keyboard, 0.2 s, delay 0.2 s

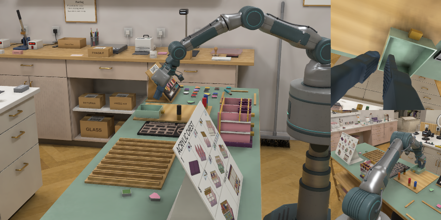R -43 571 2034, -39 92 8, -20 0 -98, 13. Base. Camera 1522, 0 30 95, 100 1 0

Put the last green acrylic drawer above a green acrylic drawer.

> f1
